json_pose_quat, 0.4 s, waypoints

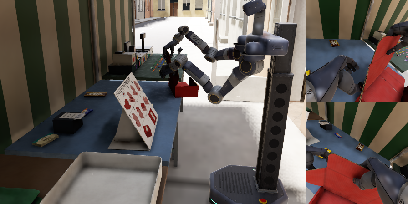R 583 -245 1056, -5 25 -97, 97 23 1, 0, tips 14 40 124, 21 52 124, 4 52 125, -13 52 123, -28 53 110. L 560 -123 976, -9 -76 -65, -99 13 -1, 42, tips 11 -19 124, 21 -76 125, 4 -77 126, -12 -77 122, -28 -79 109. Base. Camera 319 1761 1398, 18 -93 -31, -98 -18 -1
{"right": {"position": [0.583, -0.245, 1.056], "rotation": [0.100, -0.614, -0.778, -0.083], "gripper": 0.000, "thumb": [0.014, 0.040, 0.124], "index": [0.021, 0.052, 0.124], "middle": [0.004, 0.052, 0.125], "ring": [-0.013, 0.052, 0.123], "little": [-0.028, 0.053, 0.110]}, "left": {"position": [0.560, -0.123, 0.976], "rotation": [0.313, 0.599, -0.682, 0.280], "gripper": 0.042, "thumb": [0.011, -0.019, 0.124], "index": [0.021, -0.076, 0.125], "middle": [0.004, -0.077, 0.126], "ring": [-0.012, -0.077, 0.122], "little": [-0.028, -0.079, 0.109]}, "base": [0.000, 0.000, 0.000]}

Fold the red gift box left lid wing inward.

{"right": {"position": [0.583, -0.245, 1.049], "rotation": [0.102, -0.617, -0.776, -0.081], "thumb": [0.012, 0.069, 0.110], "index": [0.020, 0.035, 0.116], "middle": [0.005, 0.047, 0.123], "ring": [-0.011, 0.043, 0.119], "little": [-0.025, 0.049, 0.108]}, "left": {"position": [0.562, -0.147, 0.976], "rotation": [0.314, 0.598, -0.682, 0.279], "gripper": 0.046, "thumb": [0.018, -0.014, 0.125], "index": [0.021, -0.077, 0.125], "middle": [0.004, -0.077, 0.125]}}
